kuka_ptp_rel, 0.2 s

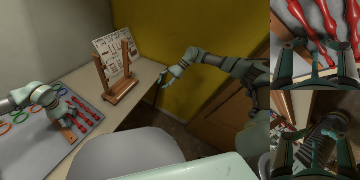R joints 89 55 -99 78 -74 89 -53, 511 -269 101, -13 63 -77, -78 -54 -32, 40, tips 0 -28 146, 24 14 146, -24 14 146. L joints 78 63 -92 117 -130 98 -21, 413 319 19, 0 0 -100, 70 -72 0, 45, tips 0 31 146, 27 -15 147, -26 -15 147. Torso joints 299. Base. Head -10 48. Camera 103 -14 552, 66 -12 -75, -17 -98 0

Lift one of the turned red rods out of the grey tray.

R: GRIP(39.7)
L: GRIP(35.3)
L: SET_thumb({thumb_x 0.0, thumb_y -5.1, thumb_z 0.0})
L: SET_index({index_x -5.0, index_y 3.1, index_z 0.1})
L: SET_middle({middle_x 3.8, middle_y 2.6, middle_z 0.1})
